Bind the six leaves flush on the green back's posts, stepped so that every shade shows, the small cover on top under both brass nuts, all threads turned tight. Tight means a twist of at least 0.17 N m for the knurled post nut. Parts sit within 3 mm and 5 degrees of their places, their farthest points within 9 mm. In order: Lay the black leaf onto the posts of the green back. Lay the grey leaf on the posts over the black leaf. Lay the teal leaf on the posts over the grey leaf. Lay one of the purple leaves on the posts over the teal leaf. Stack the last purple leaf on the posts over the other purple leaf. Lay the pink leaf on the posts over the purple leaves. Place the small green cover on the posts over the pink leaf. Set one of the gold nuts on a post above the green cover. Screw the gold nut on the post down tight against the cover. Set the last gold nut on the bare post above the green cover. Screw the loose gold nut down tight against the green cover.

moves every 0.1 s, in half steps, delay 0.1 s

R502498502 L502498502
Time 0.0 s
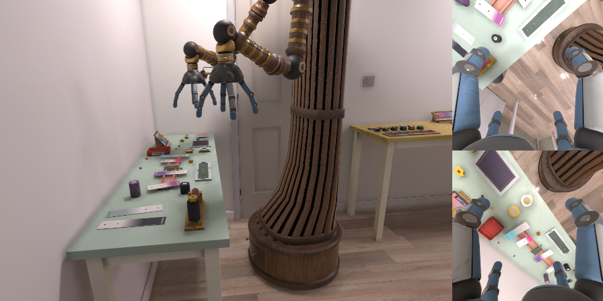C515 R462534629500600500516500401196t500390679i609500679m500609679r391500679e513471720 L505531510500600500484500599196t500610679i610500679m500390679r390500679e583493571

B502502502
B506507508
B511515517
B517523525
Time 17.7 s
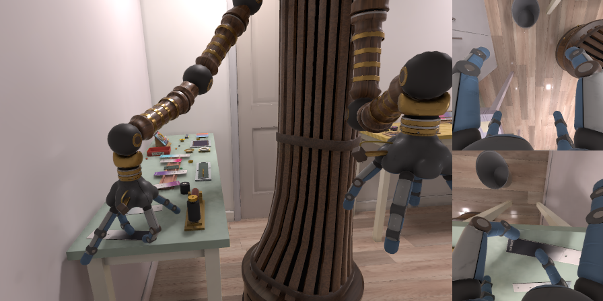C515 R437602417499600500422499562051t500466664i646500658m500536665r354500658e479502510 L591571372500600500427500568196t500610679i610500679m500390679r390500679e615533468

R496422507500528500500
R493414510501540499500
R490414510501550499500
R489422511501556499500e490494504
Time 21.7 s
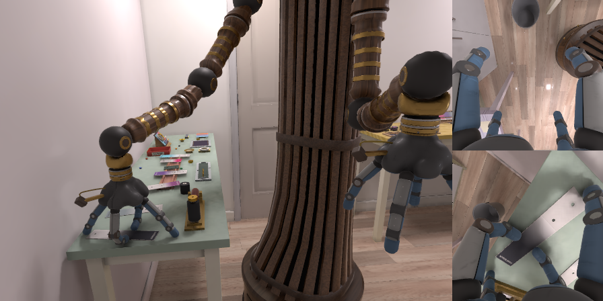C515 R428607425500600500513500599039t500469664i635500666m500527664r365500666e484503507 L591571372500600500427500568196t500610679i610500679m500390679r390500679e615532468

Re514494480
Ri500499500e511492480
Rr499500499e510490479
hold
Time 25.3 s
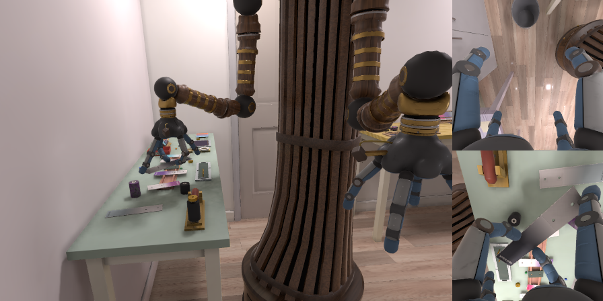C515 R451578506499600499419500559039t500469664i635500667m500527664r364500665e527534573 L591571372500600500427500568196t500610679i610500679m500390679r390500679e615532468

R530502613501458499500e519488613
R529508612501458499500e518480617
R530518610501460499500e523472618
R530532610501460499500e528464619
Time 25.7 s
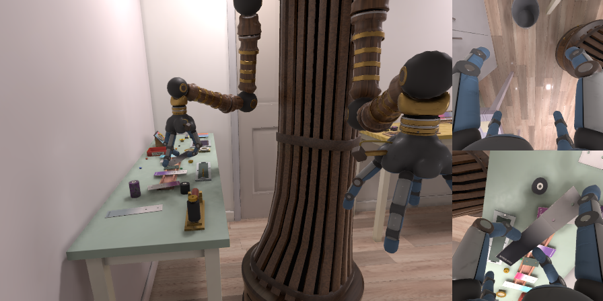C515 R458580530499600500404499530039t500469664i635500667m500527664r364500665e532529601 L591571372500600500427500568196t500610679i610500679m500390679r390500679e615532468

R530544610501460499500e528454619
R529546603500462497500e526450609
R526544592499466499500e524450592
R519534571500476500500e518460567
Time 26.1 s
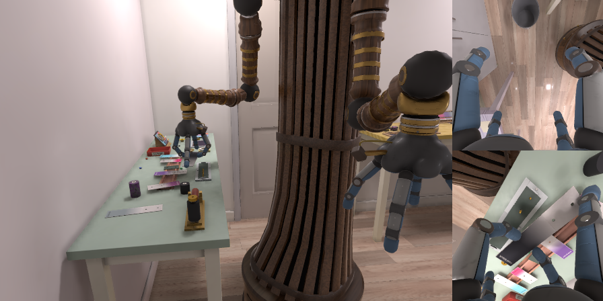C515 R464590553500600500400500500039t500469664i635500667m500527664r364500665e538518625 L591571372500600500427500568196t500610679i610500679m500390679r390500679e615532468

R512522544500484500500e508474540
R507512521500492500500
R504504507
hold
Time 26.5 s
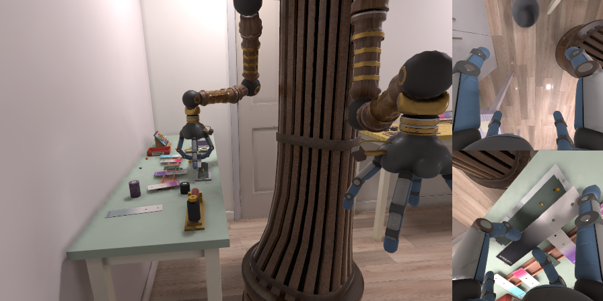C515 R465593559500600500400500493039t500469664i635500667m500527664r364500665e540514631 L591571372500600500427500568196t500610679i610500679m500390679r390500679e615532468

R501498501
hold
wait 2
R501500499
hold
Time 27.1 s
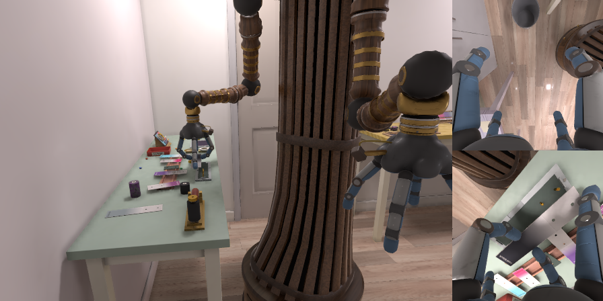C515 R465593559500600500400500493039t500469664i635500667m500527664r364500665e540514631 L591571372500600500427500568196t500610679i610500679m500390679r390500679e615532468

R501500499
hold
hold
R517500500
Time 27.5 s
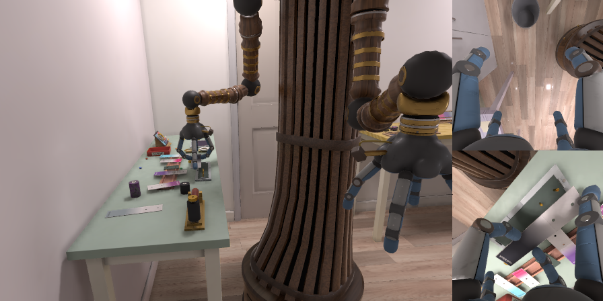C515 R465593558500600500400500493039t500469664i635500667m500527664r364500665e540515631 L591571372500600500427500568196t500610679i610500679m500390679r390500679e615532468

R531502500
R537512500500502500500
R534520500499502499500
R521520502
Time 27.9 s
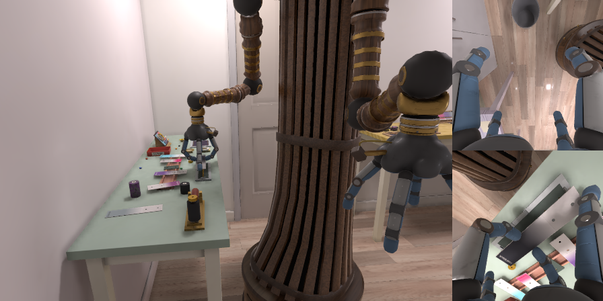C515 R472596558500600500400500494039t500469664i635500667m500527664r364500665e544513633 L591571372500600500427500568196t500610679i610500679m500390679r390500679e615532468

R507514501
R501508501
R500502500
hold
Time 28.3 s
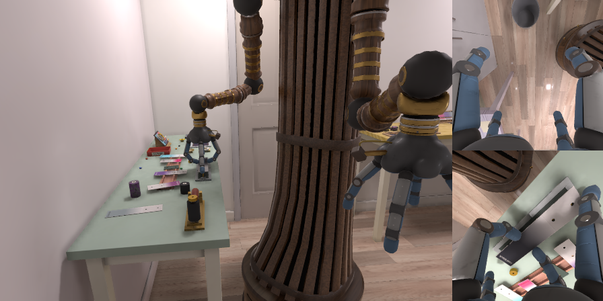C515 R473598558501600500400501494039t500469664i635500667m500527664r364500665e544513633 L591571372500600500427500568196t500610679i610500679m500390679r390500679e615532468

hold
R501500501
R501502501
R499504501
R499504501
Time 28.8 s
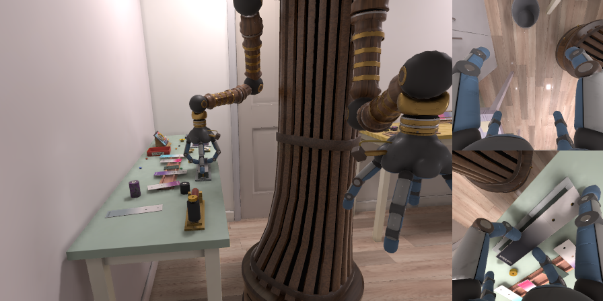C515 R473599558501600500400501494039t500469664i635500667m500527664r364500665e544513633 L591571372500600500427500568196t500610679i610500679m500390679r390500679e615532468

R503504500r499500500
R506504500
R504506501i506500495
R501510501r497500498
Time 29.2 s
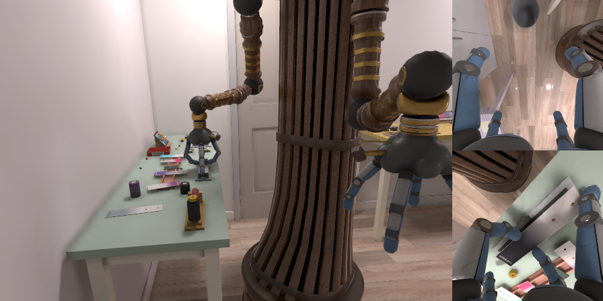C515 R473600558501600500400501494039t500469664i635500667m500527664r362500665e544513632 L591571372500600500427500568196t500610679i610500679m500390679r390500679e615532468

R499510501
R500508503
R501506501
hold
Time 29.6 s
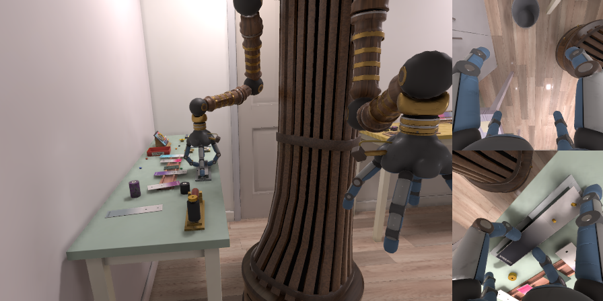C515 R473602558501600500400501494039t500469664i636500666m500527664r361500664e544513632 L591571372500600500427500568196t500610679i610500679m500390679r390500679e615532468

R501502499
R503502500
R503502503
R501502504
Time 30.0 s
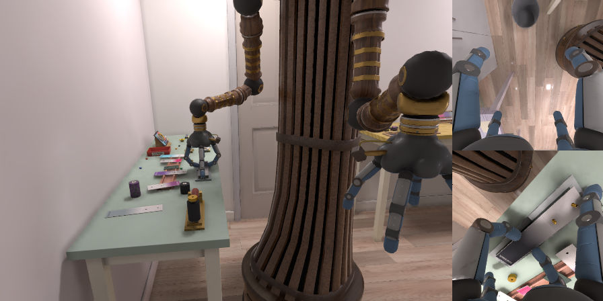C515 R473603558501600500400501494039t500469664i637500666m500527664r361500664e544513632 L591571372500600500427500568196t500610679i610500679m500390679r390500679e615532468

R503504503499502501500e497496506
R503506500
R501506501
hold
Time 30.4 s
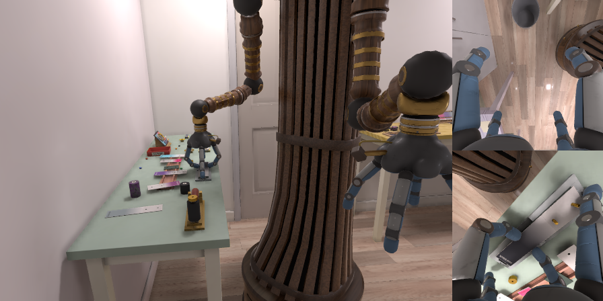C515 R473604558500600499400500495039t500469664i637500666m500527663r361500664e544513633 L591571372500600500427500568196t500610679i610500679m500390679r390500679e615532468

R501500501
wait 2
Rt500501499i502500498m500498499r499500499
Rt500499500i501500500m500499500r499500500
Rm500501500
Rt500498500i501500499m500502500r499500499
